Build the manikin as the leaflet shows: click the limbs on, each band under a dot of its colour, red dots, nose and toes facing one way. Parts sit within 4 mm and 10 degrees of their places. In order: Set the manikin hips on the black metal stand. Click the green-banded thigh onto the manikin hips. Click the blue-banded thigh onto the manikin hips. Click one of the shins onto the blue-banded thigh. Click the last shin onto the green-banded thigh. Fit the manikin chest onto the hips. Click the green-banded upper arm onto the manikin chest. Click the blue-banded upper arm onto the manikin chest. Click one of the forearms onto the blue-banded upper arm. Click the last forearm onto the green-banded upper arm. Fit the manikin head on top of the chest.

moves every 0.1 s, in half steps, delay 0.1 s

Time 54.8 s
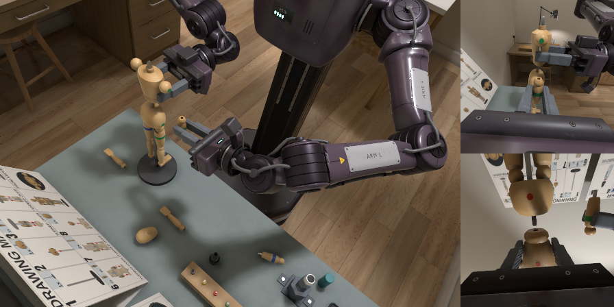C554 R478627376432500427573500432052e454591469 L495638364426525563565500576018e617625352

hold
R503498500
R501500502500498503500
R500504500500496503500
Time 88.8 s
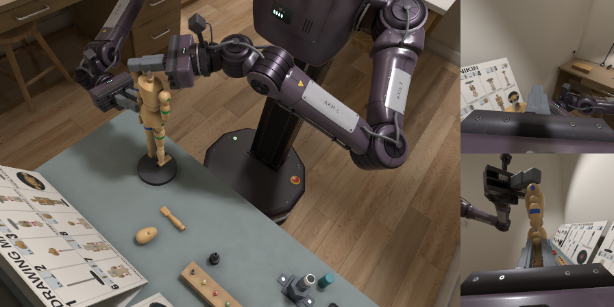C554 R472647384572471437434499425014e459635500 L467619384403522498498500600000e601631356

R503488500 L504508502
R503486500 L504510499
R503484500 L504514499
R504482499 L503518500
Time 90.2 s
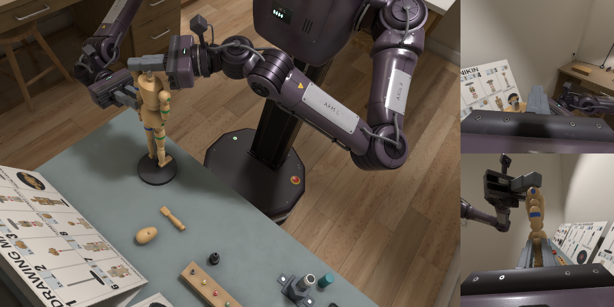C554 R472646384572472437434498425014e459634501 L468618384402520498498500600000e602632356

R503506500499500498516 L503500500
R503506500 L503498500
hold
hold
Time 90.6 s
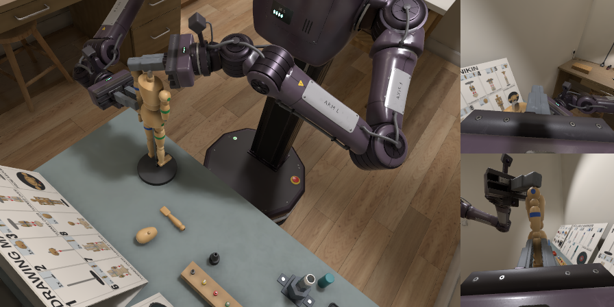C554 R472646384572471437434498425014e459634501 L467618384403522498498500600000e601631356

hold
hold
R500502503500500500470 L503494500
R487506516 L504472499
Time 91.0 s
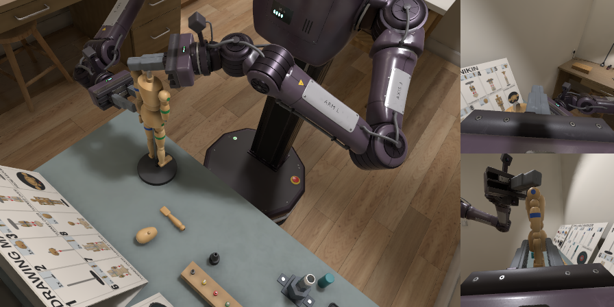C554 R472647384572471437434498425030e459635501 L468618384403523498498500600000e601631356

R470508531 L504450492498502497500e485468489
R455496541503500505500 L505446469488508486500e482440481
R452472543508500509500 L513460442479514473500e482418478
R471438525515502511500e480438534 L528500417475514464500e499424481
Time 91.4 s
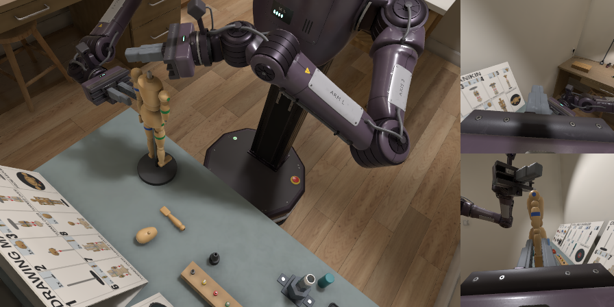C554 R463647391573474436434498425000e458630506 L468609379404529501503507600000e598619352

R495408503520506515500e481424535 L539542402473512458532
R514396485524512517500 L547568404477512457500
R524398476527516518500 L550582414480510458500
R533404467527522515500 L551590423484510460500
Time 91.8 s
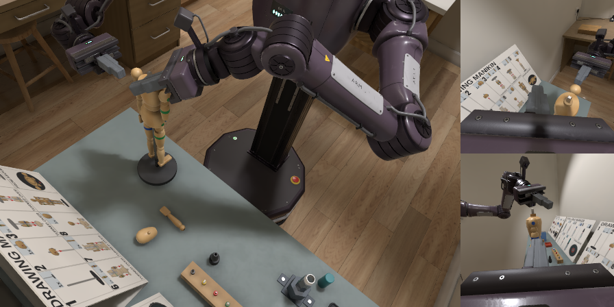C554 R462627390570493429429503430000e455614514 L476620359419558501517521596000e600609350

R539412461527530515500 L550592431487510460500
R549424451525538514500 L551598437490510461500
R559436444522544514500 L553604446491514460500
R568460440518548512500 L550608456493516461500e471474503
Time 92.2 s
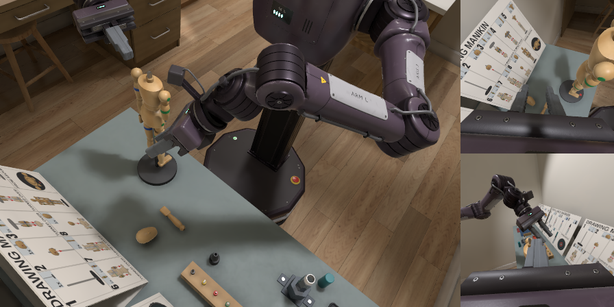C554 R472609380549516415413506451000e454607515 L487642343440580501532523592032e598606350

R569482442510548510500 L545610464494520460500e461456507
R563508451501542509500 L540612470496524459500
R551530465496532508500e491518448 L534610479498524462500e422470528
R531544481496518505500 L523602491499524467500e415476535
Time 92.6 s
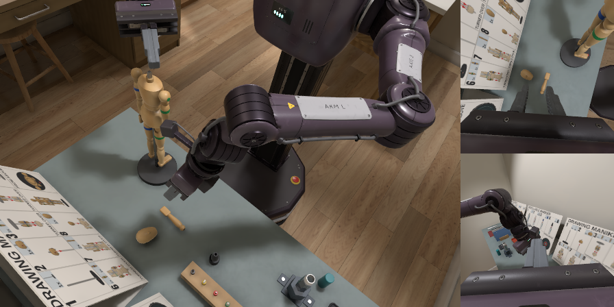C554 R486607368518523404402501482000e452609504 L496667336468595507553512584032e587599353

R512548496 L515586494498522472500e407500545
R504542502 L508574504498518480500
R504530502 L502560506499512488500
R504516499 L502548506499506496500
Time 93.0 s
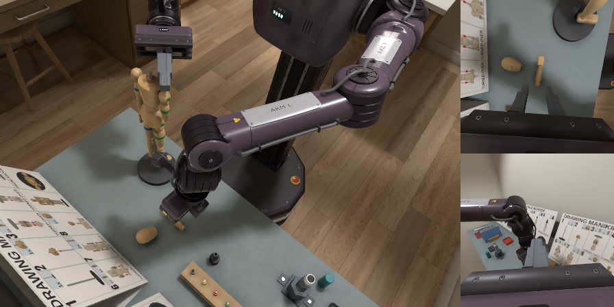C554 R488617367512522403401500487000e452612504 L498686335488599510567501574032e571601362

R504504499 L503534505
L505518504
hold
hold
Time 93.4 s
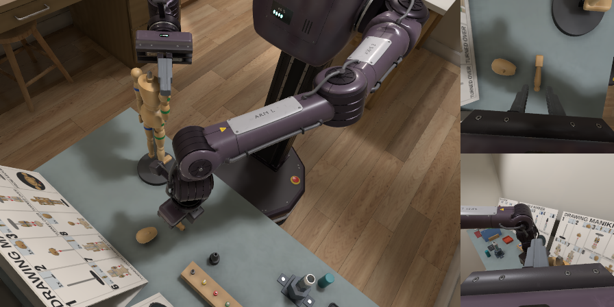C554 R488618367512522403401500487000e452613505 L498692335489599510568501573032e570604363

hold
hold
hold
hold
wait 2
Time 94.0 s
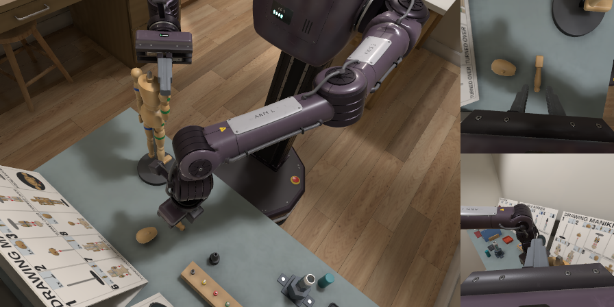C554 R488618367512522403401500487000e452613505 L498692335489599510568501573032e570604363

L506518505500500497500
L506540505500498497500
L502544506
L502540506
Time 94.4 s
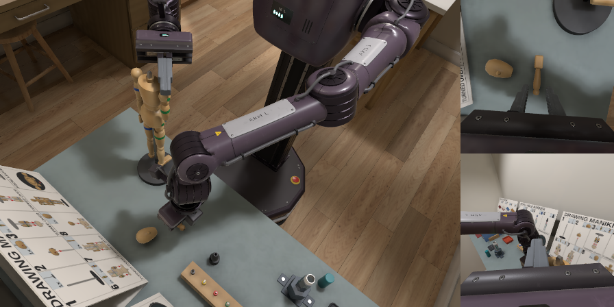C554 R488618367512522403401500487000e452613505 L498699336490599510567499574032e567608366

L502530506
L503522505500500500468
hold
hold
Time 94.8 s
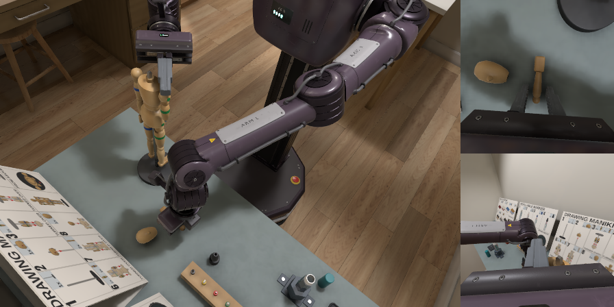C554 R488618367512522403401500487000e452613505 L497705337490599510567499574032e564612369

L507498503498500501500
L507498503
hold
L505494504
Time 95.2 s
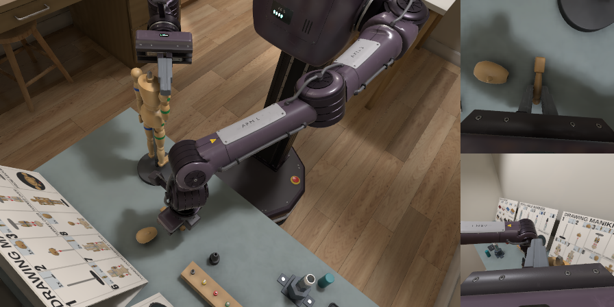C554 R488618367512522403401500487000e452613504 L497705336490599509567500574015e564612368

L505472504
L505450504498504501500
L502450503494522509500
L498460504487540516500
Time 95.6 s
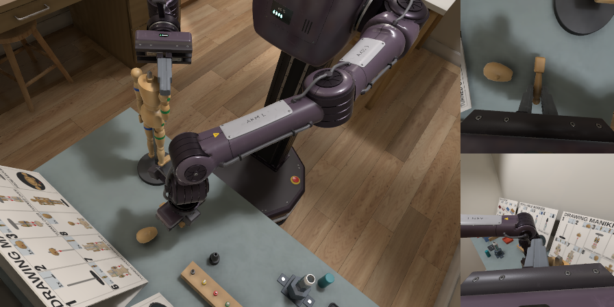C554 R488618367512522403401500487000e452613505 L497697337488599508573504568015e570606363

L493470505482550520500
L487476506480552524500e547474470
L485476510477550526500
L486474512473550528500
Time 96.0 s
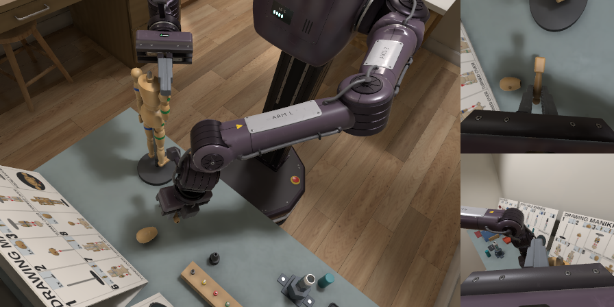C554 R488618367512522403401500487000e452613505 L494691338473596499591526533015e582600355

L488474514475550530500
L488472514474548533500
L489472515474546533500
L490470517473546531500
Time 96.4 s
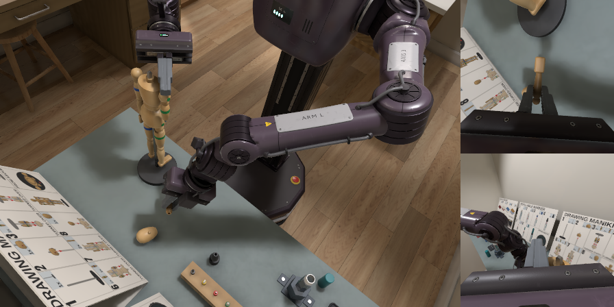C554 R488618367512522403401500487000e452613505 L490685341449586495586550491015e596598350

L489468520471544532500
L490466521472544534500
L492464523472546534500
L496466525472546534500e538506495
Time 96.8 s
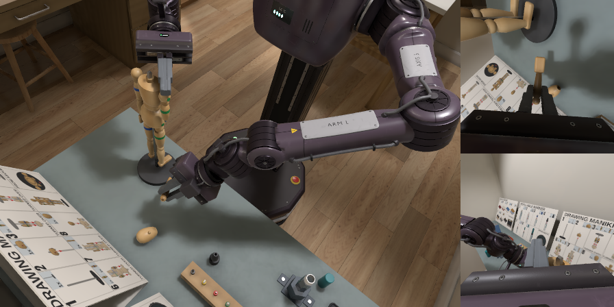C554 R488618367512522403401500487000e452613505 L488678345429570499562562452015e607598348

L497464527474544535500e532504497
L498462526472544537500
L499462527471544535500
L503462529471544535500
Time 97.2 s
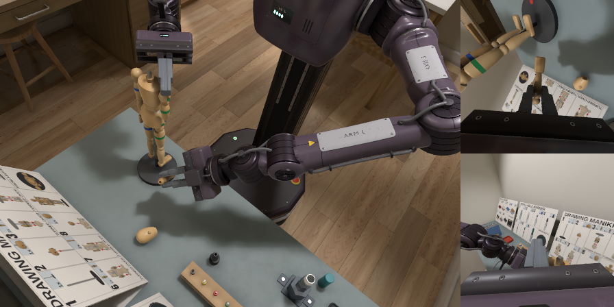C554 R488618367512522403401500487000e452613505 L487670351414550513523560423015e614599348

L503462529472544534500
L506462530472544534500
L509462530470544533500
L513462530470544533500
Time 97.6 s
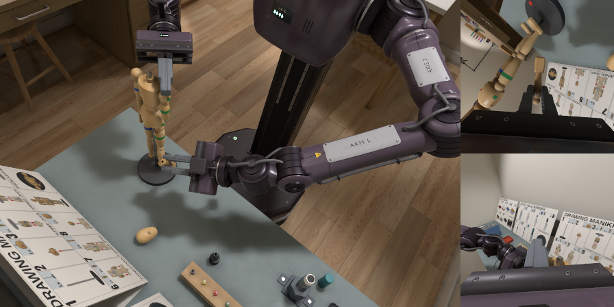C554 R488618367512522403401500487000e452613505 L488662357411532534481541411015e616601348

L513462530471544532500
L515466529472544529500
L517470527475540527500
L514474527477534523500
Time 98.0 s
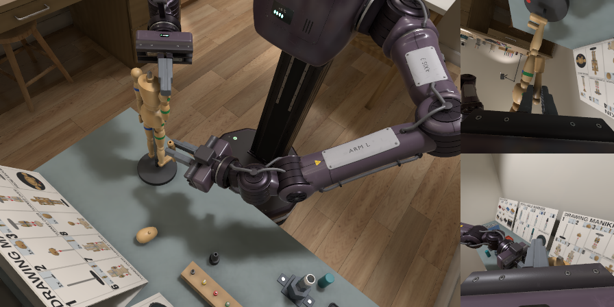C554 R488618367512522403401500487000e452613505 L491654363420522556446513417015e614600348

L499480527483524517500
L486488529490514510500
L479494529495508503500
L478496525e471500503
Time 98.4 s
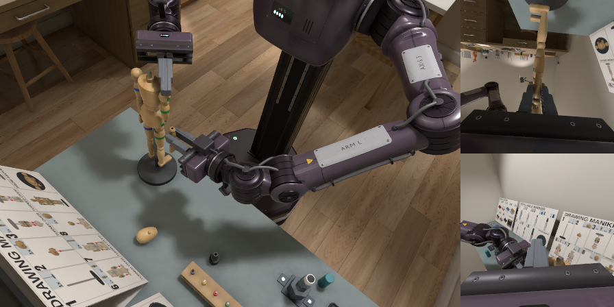C554 R488618367512522403401500487000e452613505 L489651369426521564434500425015e608599348

L488498514e480500502
Le491502501
L503498500
hold
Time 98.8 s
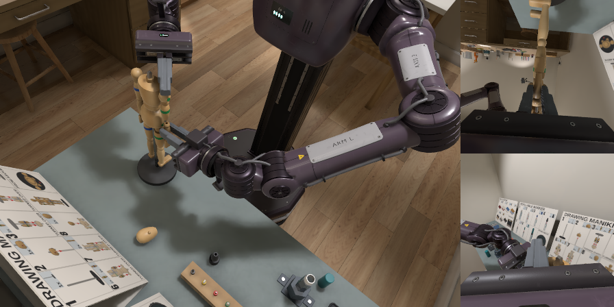C554 R488618367512522403401500487000e452613504 L487651371426521564434500425015e606598348

hold
hold
L501498502
L500498500
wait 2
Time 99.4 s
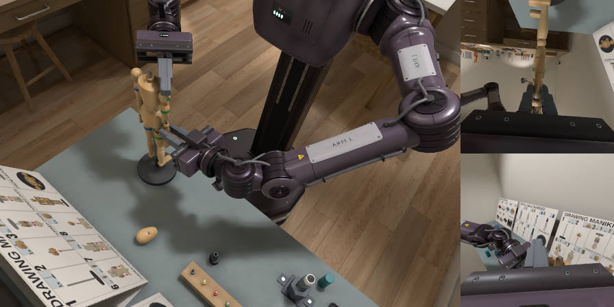C554 R488618367512522403401500487000e452613504 L486651371426521564434501425015e606598348

hold
R502500499 L501496502501498502500
R500500500500502500500 L501492502502498503500
R500500500 L501490502502498503500
R503500500 L501490502
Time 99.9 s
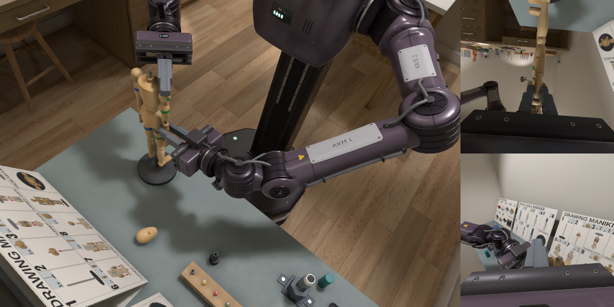C554 R488619366512522403401500488000e452613504 L486650371425519563435500424015e607599348

L504490502
R501502502 L504488502
R501504502 L502486503
R501506502 L502486503
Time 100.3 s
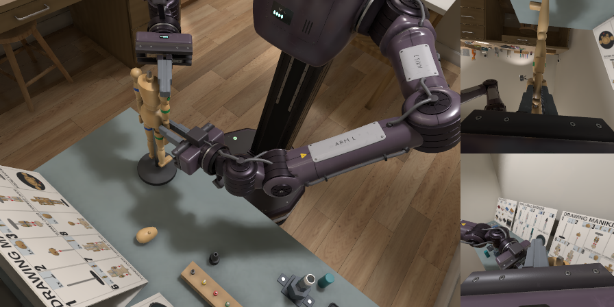C554 R488619366512522403401500488000e452613504 L486648371425519563436501424015e608598348

R501508502 L503488500
R501512502500500500500 L503488500
R501514502 L500486500
R502516503 L500482500
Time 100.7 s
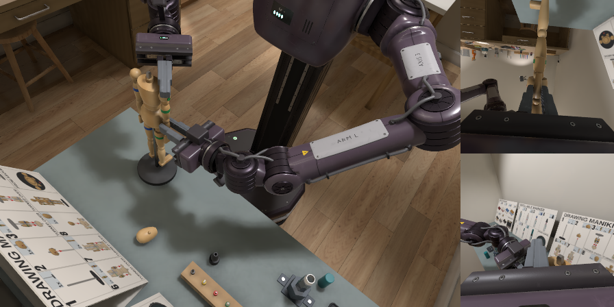C554 R488619366512520403401500488000e452614505 L486647371425521563436501424015e608597348

R502518503
hold
hold
R502512503 L501490502
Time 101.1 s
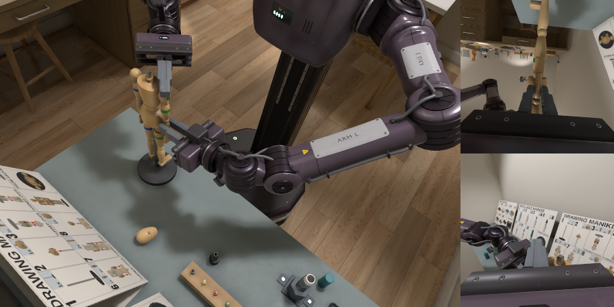C554 R488619366512520403401500488000e452614505 L486647371425521563436501424015e608596348

R502508503 L501494502
R504502502 L504500502
R503498500 L504504502501500502516
R503496500
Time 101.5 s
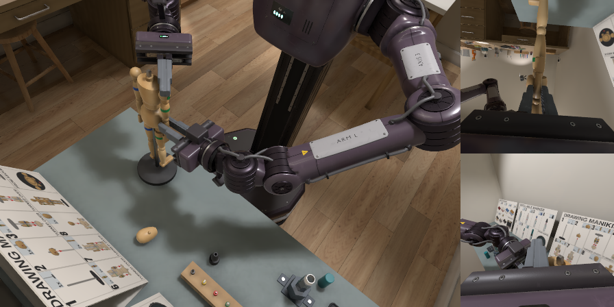C554 R488619366512522403401500488000e452614504 L486647371425519563435500424015e608597348

hold
hold
hold
hold
